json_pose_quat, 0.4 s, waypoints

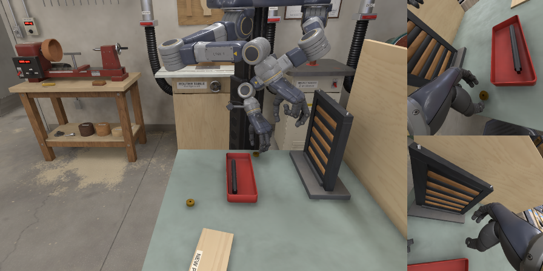R 454 -252 254, -1 0 -100, 79 61 -1, 47, tips 15 15 124, 24 78 126, 7 78 126, -10 40 66, -21 40 59. L 268 -214 50, 0 1 -100, -100 -1 0, 47, tips 15 -16 124, 23 -78 125, 6 -78 125, -10 -41 66, -22 -39 59. Base. Camera 973 -791 578, -80 37 -47, 44 90 -3
{"right": {"position": [0.454, -0.252, 0.254], "rotation": [0.003, -0.441, -0.897, 0.001], "gripper": 0.047, "thumb": [0.015, 0.015, 0.124], "index": [0.024, 0.078, 0.126], "middle": [0.007, 0.078, 0.126], "ring": [-0.010, 0.040, 0.066], "little": [-0.021, 0.040, 0.059]}, "left": {"position": [0.268, -0.214, 0.050], "rotation": [0.001, -0.712, 0.702, 0.004], "gripper": 0.047, "thumb": [0.015, -0.016, 0.124], "index": [0.023, -0.078, 0.125], "middle": [0.006, -0.078, 0.125], "ring": [-0.010, -0.041, 0.066], "little": [-0.022, -0.039, 0.059]}, "base": [0.000, 0.000, 0.000]}

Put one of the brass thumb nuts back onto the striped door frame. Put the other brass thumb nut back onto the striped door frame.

{"right": {"position": [0.435, -0.379, 0.176], "rotation": [0.003, -0.576, -0.817, -0.001], "gripper": 0.048, "thumb": [0.015, 0.016, 0.124]}, "left": {"position": [0.268, -0.215, 0.050], "rotation": [-0.001, -0.712, 0.702, 0.002], "middle": [0.006, -0.077, 0.125], "ring": [-0.010, -0.041, 0.065]}}
